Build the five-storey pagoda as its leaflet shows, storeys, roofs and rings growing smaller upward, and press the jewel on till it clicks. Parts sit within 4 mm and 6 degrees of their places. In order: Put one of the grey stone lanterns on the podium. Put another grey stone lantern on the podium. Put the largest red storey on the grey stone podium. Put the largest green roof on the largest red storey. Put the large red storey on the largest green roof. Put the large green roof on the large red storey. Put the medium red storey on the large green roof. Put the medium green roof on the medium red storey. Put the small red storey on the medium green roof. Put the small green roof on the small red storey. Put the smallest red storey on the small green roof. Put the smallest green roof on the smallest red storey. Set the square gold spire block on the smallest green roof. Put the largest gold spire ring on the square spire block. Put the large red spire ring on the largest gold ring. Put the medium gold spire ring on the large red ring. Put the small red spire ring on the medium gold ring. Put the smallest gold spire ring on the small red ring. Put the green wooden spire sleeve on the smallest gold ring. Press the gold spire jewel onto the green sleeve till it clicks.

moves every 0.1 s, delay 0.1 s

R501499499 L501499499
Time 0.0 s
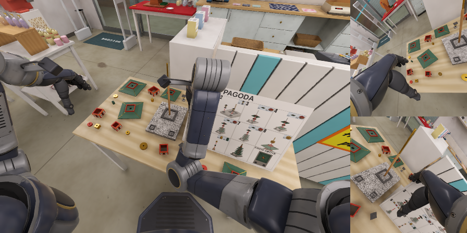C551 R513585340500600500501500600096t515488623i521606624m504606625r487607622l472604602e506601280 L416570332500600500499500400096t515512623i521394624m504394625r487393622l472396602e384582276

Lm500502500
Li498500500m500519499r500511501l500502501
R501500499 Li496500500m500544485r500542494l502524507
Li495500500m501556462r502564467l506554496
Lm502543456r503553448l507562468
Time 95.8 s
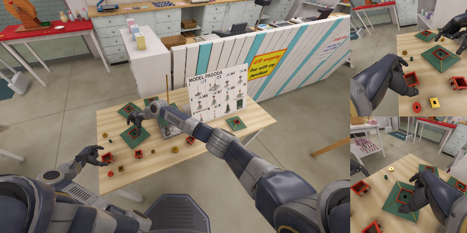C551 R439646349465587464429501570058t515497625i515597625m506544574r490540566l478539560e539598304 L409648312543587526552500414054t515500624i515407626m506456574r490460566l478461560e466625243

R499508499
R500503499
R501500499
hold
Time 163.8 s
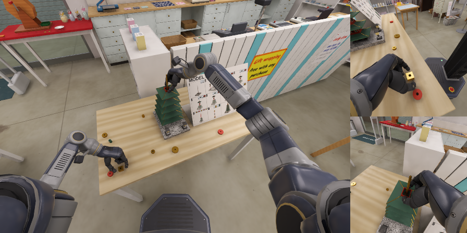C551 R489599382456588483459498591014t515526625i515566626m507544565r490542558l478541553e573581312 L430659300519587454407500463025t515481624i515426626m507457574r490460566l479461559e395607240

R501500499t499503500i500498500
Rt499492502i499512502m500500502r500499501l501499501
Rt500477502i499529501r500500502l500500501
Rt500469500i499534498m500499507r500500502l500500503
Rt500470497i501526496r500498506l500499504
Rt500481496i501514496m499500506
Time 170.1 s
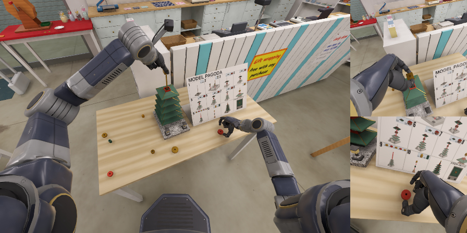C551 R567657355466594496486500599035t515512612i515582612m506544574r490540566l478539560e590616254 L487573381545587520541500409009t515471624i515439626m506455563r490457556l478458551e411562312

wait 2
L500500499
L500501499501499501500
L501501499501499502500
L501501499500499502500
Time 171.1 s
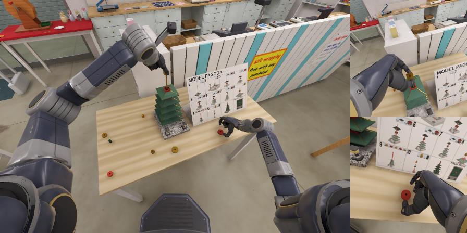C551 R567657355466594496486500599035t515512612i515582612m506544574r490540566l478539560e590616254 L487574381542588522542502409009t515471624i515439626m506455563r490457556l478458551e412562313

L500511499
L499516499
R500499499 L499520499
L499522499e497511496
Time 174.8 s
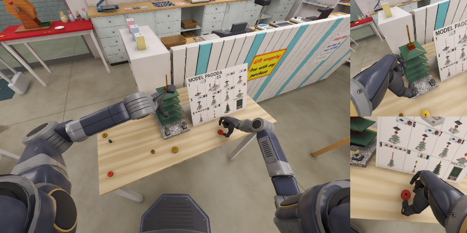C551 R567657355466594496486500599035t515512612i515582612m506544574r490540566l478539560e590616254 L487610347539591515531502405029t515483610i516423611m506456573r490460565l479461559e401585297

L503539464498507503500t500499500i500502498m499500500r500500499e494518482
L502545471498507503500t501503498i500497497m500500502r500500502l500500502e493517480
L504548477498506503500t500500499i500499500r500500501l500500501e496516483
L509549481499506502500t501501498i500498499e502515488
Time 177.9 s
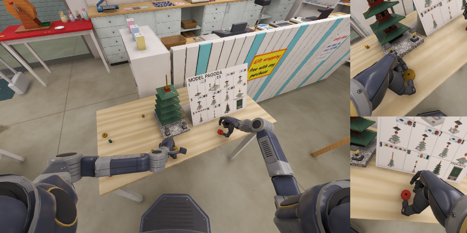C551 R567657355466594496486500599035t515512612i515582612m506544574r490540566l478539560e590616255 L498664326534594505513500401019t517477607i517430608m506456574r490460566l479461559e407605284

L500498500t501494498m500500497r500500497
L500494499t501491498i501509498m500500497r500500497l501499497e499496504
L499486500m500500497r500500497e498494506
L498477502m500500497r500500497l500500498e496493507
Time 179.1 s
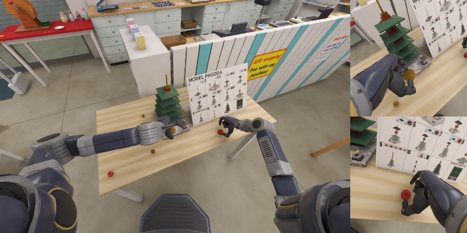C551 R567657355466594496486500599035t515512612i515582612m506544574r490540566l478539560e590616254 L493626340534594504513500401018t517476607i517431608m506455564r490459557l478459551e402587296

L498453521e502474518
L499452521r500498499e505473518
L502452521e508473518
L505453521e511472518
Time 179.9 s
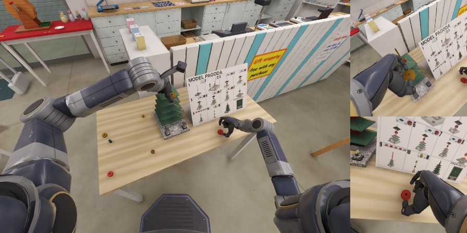C551 R567657355466594496486500599035t515512612i515582612m506544574r490540566l478539560e590616254 L495586360534594504513500401018t517476607i517431608m506455563r490457556l478458551e410563311

L489476536e506486505
L486484534e504491503
L485491529
L487497522
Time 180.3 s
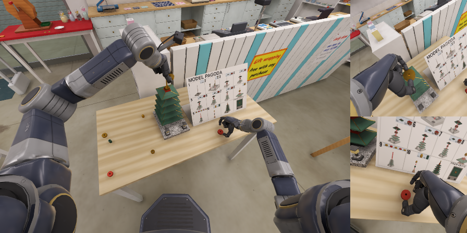C551 R567657355466594496486500599035t515512612i515582612m506544574r490540566l478539560e590616254 L491576376534594504513500401018t518476607i517431608m506455563r490457556l478458551e411558313

L491501514
L496504506
L498504501
L499502499
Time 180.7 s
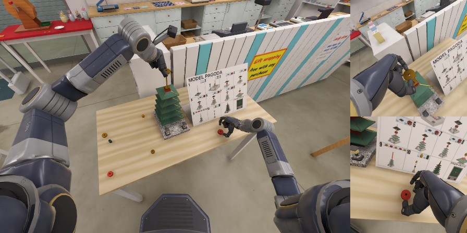C551 R567657355466594496487500599035t515512612i515582612m506544574r490540566l478539560e590616254 L488577381534594504513500401018t518476607i517431608m506455563r490457556l478458551e411559313

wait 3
Rt501503495i501497495
Rt500503500i500497500r500500499l501500499
Rt500502497i500497496r499500500l501500500
Rt500502500i500497499r500500499
Rt500505498i501494497m500500498r500500498l500500498
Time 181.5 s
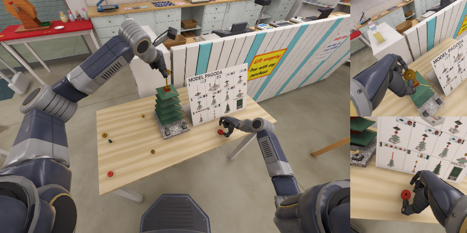C551 R567657355466594496486500599031t515515609i516578610m506544574r490540566l479539559e590616254 L488577381534594505513500401018t518476607i517431608m506455563r490457556l478458551e411559313

Rt500501499i500501500m500500501r501500500l500501500
R499500499t501499498i500502499m500500501r500500501l500500501
R500506498500500499500m500500501l500500501 L499500499500500499500
R500511498 L499501499
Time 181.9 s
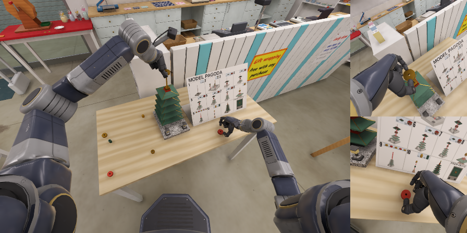C551 R567657355466594496486500599029t516516607i516578608m506543574r490540566l479539560e590616254 L488577381534594505513500401018t518476607i517431608m506455563r490457556l478458551e411560312

R500513498 L499501499501500498500
R499512499e500499501 L499500498502500498500
R499509499 L499499498501500498500
R500506499 L499500499501500498500
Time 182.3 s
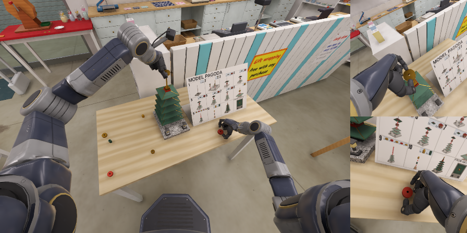C551 R567663355467594495486500599030t516516607i516578607m506544574r490540566l479539559e589616254 L487578381536593506513501401018t518476607i517431608m506455563r490457556l478458551e410561312

L500501499501500498500
L500501499501500498500
L499502499
R500499499 L499505498
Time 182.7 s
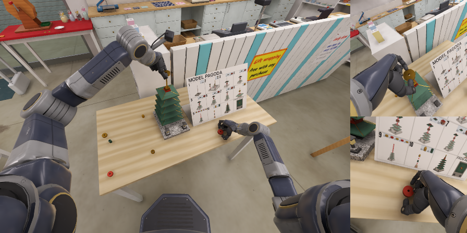C551 R567664355467594495486500599030t516516607i516578607m506544574r490540566l479539559e589617254 L488579381539592507513502401018t518476607i517431608m506455563r490457556l478458551e409563311

L499508498
L499510499
L499515499e497507497
L500520499e499511497
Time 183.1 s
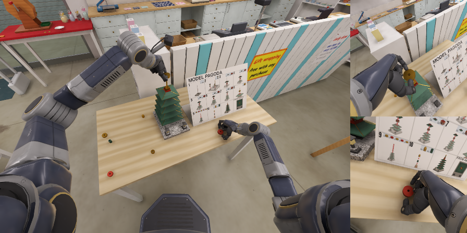C551 R567664355467594496486500599030t516516607i516578607m506544574r490540566l479539559e589617254 L487583381539592507513502401018t518476607i517431608m506455563r490457556l478458551e408566310

L500523498e499514496
L500523498e499512496
L499520499e499511496
L499516499e500510497
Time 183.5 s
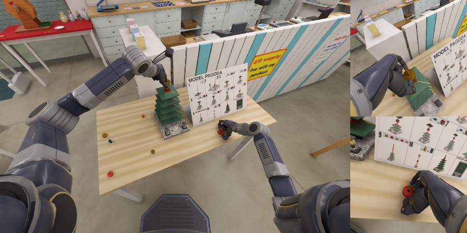C551 R567664355467594495486500599030t516516607i516578607m506544574r490540566l479539559e589617254 L488594381539592507513502401018t518476607i517431608m506455563r490457556l478458551e408572308

L499511499e500506498
L500506499
L499502499
hold
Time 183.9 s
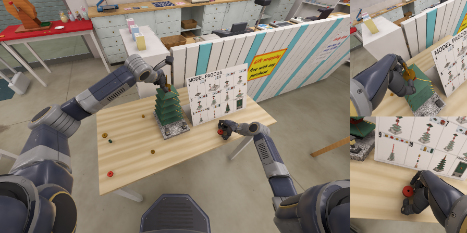C551 R567664355467594495486500599030t516516607i516578607m506544574r490540566l479539559e589617254 L488598381539592507513502401018t518476607i517431608m506455563r490457556l478458551e408573307

hold
hold
Rt501508499i501492500 L500501499t500495499i500505498
Rt501512499i501488500 Lt499500500i500501500
Ri501488500 Lt500502500i500499500
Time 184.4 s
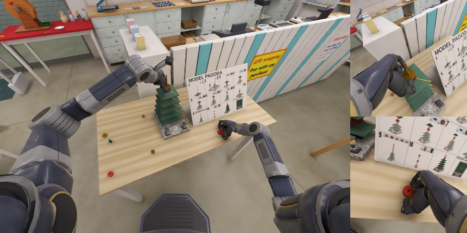C551 R567664355467594495486500599021t517522606i517572608m506544574r490540566l479539559e589617254 L487598381539592507513502401019t518476607i517431608m506455563r490457556l478458551e408573308

Rt499500500i500500499 Lt500503500i500497500
Rt499500499i500499498m500500498r500500498l500500499 Lt500505500i500495500
Rt500504498i501495497m500500497r500500497l501500497 Lt498507501i499491500m500501503r500501502l500501501
Rt501508497i501491497m500500497 Lm500501507r500500504l500501504
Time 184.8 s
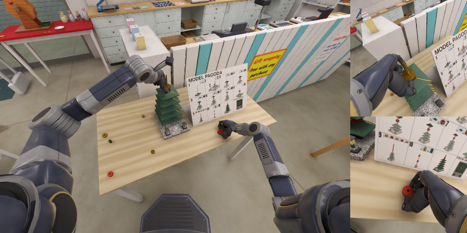C551 R567664355467594495486500599016t516525606i517568606m506544573r490540565l479539558e589617254 L487598381539592507513502401026t517482607i517426608m506455563r490457556l478459551e408574307

Rt501505499i501495499m500500497r500500497 Lt499503500m500502508r500501504l500501503
Rt501506499i501494499m500500497r500500497l501500498 Lm500501507r500503504l501501505
Rt501505500i501496500m500500497l501500498 Li499500500m500500505r500503504
Rt501505499i501496499m500500497r500500497l500500498 Lr500500503l500500503
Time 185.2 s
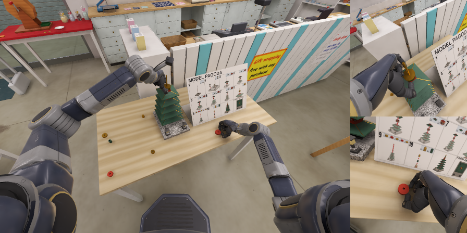C551 R567664355467594496486500599007t518531605i518562605m506544569r490540561l479539555e589617254 L487598381539592507513502401031t516485607i516421608m506457572r490460562l478460556e408574307

Rt500497501i499502502m500500505r500500505l500500504 Lm500499502r500499503l500500502
Rt499499501i499501502m500500504r500500504l500500503 Lr500500502l500500502
Rt500496502i499504503m500500506r500500502l500500502 Lr500500502
R500497499r500500502l500500502 L497496498
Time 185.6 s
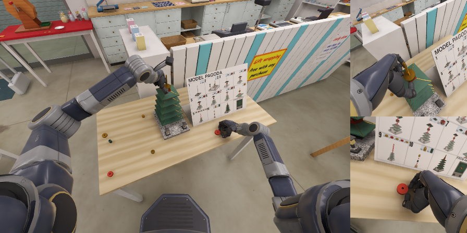C551 R567664355467594495486500599008t517530606i518563607m506543572r490540564l479539558e589617254 L487598381539592507513502401031t516485607i516421608m506456574r490459565l478460559e408574307

R500493499 L492490498r500500501l501501501
R498486500t500499500 L484487496
R495477500 L477490493
R490467502 L470500490e479505483
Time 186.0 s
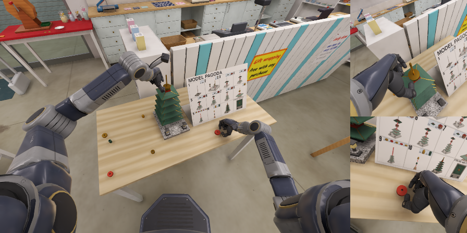C551 R566659355467594496487500599010t518529606i518565608m506543574r490540566l479539560e590616254 L481594380539592507513502401031t516485607i516421608m506456574r490460566l479461560e403573305

R484459505 L464514488e475513475
R478454507 L461525486e475520469
R475453507 L460532484500501500500e477523464
R474453507500498500500 L459533484500502500500e479523461
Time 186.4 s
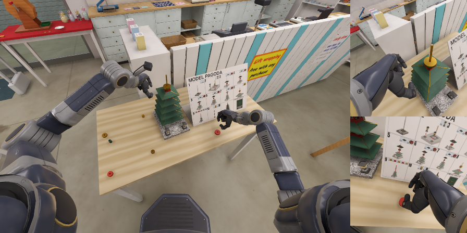C551 R558639358467594496487500599010t518529606i518565608m506543574r490540566l479539560e594612260 L465604374539592507513502401031t516485607i516421608m506456574r490460566l479461560e393580291

R473454508500496500500 L459532483500504501500e482519461
R472454509500494501500 L459532483499505501500
R471455509500493501500 L458531483499505501500
R470456509500492500500e505471538 L456529483500505501500
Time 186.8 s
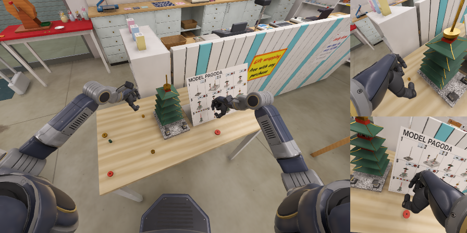C551 R546619362467594493479500598010t518529606i518565608m506543574r490540566l479539560e598603275 L447618367538592504506501400031t516485607i516421608m506456574r490460566l479461560e386589273

R469457510500491500500e502469539 L456528483500506502500
R469458510500490500500e496470539 L456528483499506502500
R467459511500490501500e491470538 L456527484499506502500
R465461511500490501500 L455526485500506502500
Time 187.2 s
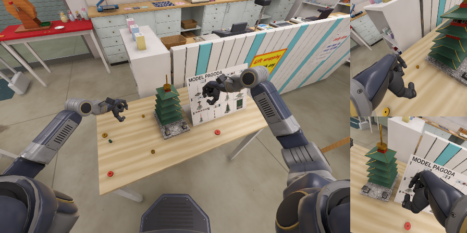C551 R532601367469594488465500594010t518529606i518565608m506543574r490540566l479539560e597589292 L427631360537593500497501400031t516485607i516421608m506456574r490460566l479461560e384592259

R464463512500490500500 L455527484500506502500
R461465513500490500500 L455528484499505501500e501505485
R459468513500491500500 L455527485499505501500e501503490
R457472513501491501500 L458526486500504502500e503505493
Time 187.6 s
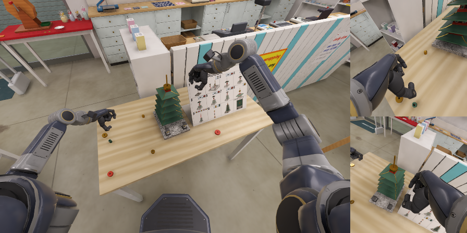C551 R515585372471594482451501587010t518529606i518565608m506543574r490540566l479539560e587575307 L407643353535594496489500401031t516485607i516421608m506456574r490460566l479461560e385595251

R456476514501492501500 L463524487e503505496
R458482514501493500500 L470521489500501501500
R462487512501495500500 L479519492
R468491510500496501500 L488516495
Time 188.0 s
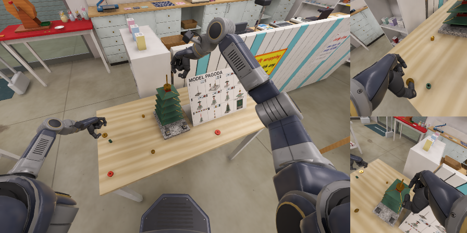C551 R496577378473594480441501581010t518529606i518565608m506543574r490540566l479539560e572565316 L393653349534594496487500401031t516485607i516421608m506456574r490460566l479461560e387598250

R476495508 L495511497
R485500504501499500500 L500506499
R493504501501499500500
R498504500
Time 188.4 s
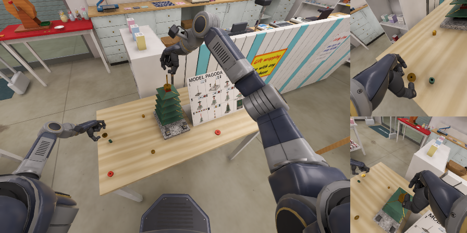C551 R488577381474594479439501579010t518529606i518565608m506543574r490540566l479539560e564563318 L392657348534594496487500401031t516485607i516421608m506456574r490460566l479461560e388599250

L501499499
hold
hold
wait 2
R503500498 L502499499
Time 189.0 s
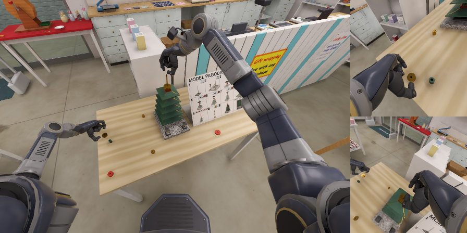C551 R488578381473594479439500579010t518529606i518565608m506543574r490540566l479539560e564563318 L392657348534594496487500401031t516485607i516421608m506456574r490460566l479461560e388599250

hold
L502499499
hold
hold
R503494498t499496500i499504499
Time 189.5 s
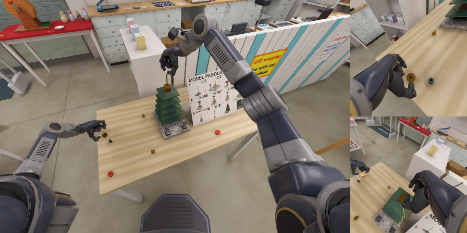C551 R488578381473594479439500579010t518529606i518565608m506543574r490540566l479539560e564563318 L392657348534594496487500401031t516485607i516421608m506456574r490460566l479461560e388599250

R506491497t498489501i498513500e503493501
R513497495500502500500t497488501i498513500e513499497
R521507492500504500500t498491501
R530518488500507500500t500496500
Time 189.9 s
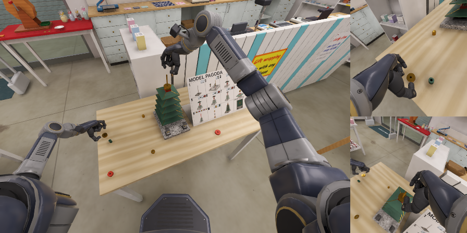C551 R492577380473594480441500580027t515518607i516576608m506543574r490540566l479539560e570564317 L392657348534594496487500401031t516485607i516421608m506456574r490460566l479461560e388599250

R536525486500509501500
R539530485500511501500
R540533484500513500500
R540534484499514500500e530529471
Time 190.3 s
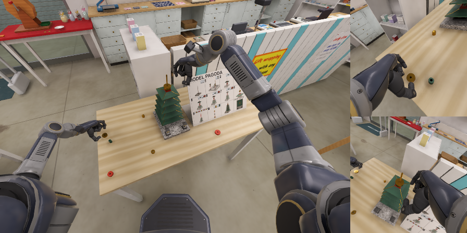C551 R507588374470594485454500589030t516516607i516578608m506543574r490540566l479539560e585578307 L392657348534594496487500401031t516485607i516421608m506456574r490460566l479461560e387599250

R539534485499515500500e527528468
R538536485500516499500e522529466
R537537485500517499500
R537537485500517500500
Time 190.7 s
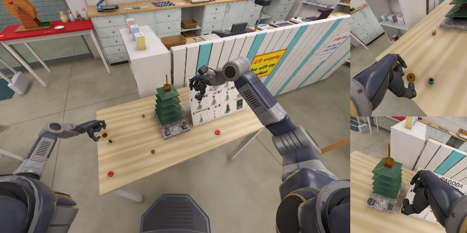C551 R524604369467594492476500597030t516516607i516578608m506543574r490540566l479539560e595592292 L392657348534594496487500401031t516485607i516421608m506456574r490460566l479461560e387599250

R536538486500517500500
R535539486499517500500
R534539486499517500500e499527460
R533540486500516499500e495525459
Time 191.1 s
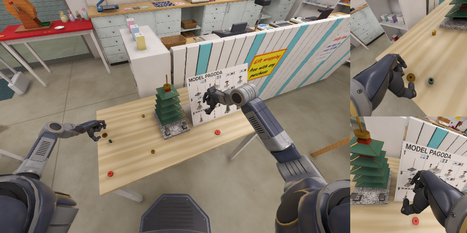C551 R539621363465594501503500600030t516516607i516578608m506543574r490540566l479539560e596606273 L392657348534594496487500401031t516485607i516421608m506456574r490460566l479461560e387599250

R533540486500515499500e489525460
R532540487500515500500e484523461
R531540488500513500500
R528537489500511499500
